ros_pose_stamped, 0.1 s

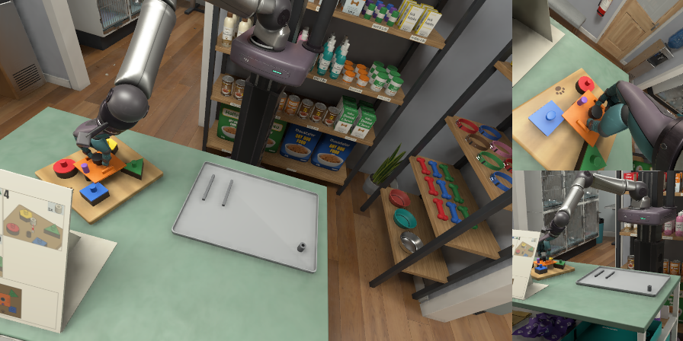R 662 -215 79, 0 0 -100, 5 -100 0, 18, tips 18 24 125, 15 70 125, 7 45 69, -10 42 62, -22 40 55. Base. Camera 997 253 633, -69 -11 -72, -36 91 21
pose: {position: {x: 0.6622, y: -0.2149, z: 0.0789}, orientation: {x: -1.000, y: -0.026, z: -0.002, w: 0.001}}
gripper: {position: 0.0181}
thumb: {thumb_x: 0.0178, thumb_y: 0.0245, thumb_z: 0.1246}
index: {index_x: 0.0145, index_y: 0.0705, index_z: 0.1254}
middle: {middle_x: 0.0067, middle_y: 0.0446, middle_z: 0.0688}
ring: {ring_x: -0.0098, ring_y: 0.0423, ring_z: 0.0620}
little: {little_x: -0.0219, little_y: 0.0403, little_z: 0.0555}
base: {forward: 0.0000, left: 0.0000, turn_left: 0.000}

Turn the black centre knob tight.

pose: {position: {x: 0.6621, y: -0.2150, z: 0.0788}, orientation: {x: -1.000, y: -0.025, z: -0.002, w: 0.002}}
gripper: {position: 0.0173}
thumb: {thumb_x: 0.0048, thumb_y: 0.0255, thumb_z: 0.1247}
index: {index_x: 0.0275, index_y: 0.0685, index_z: 0.1254}
middle: {middle_x: 0.0067, middle_y: 0.0446, middle_z: 0.0689}
ring: {ring_x: -0.0098, ring_y: 0.0423, ring_z: 0.0621}
little: {little_x: -0.0215, little_y: 0.0404, little_z: 0.0546}
base: {forward: 0.0000, left: 0.0001, turn_left: 0.000}
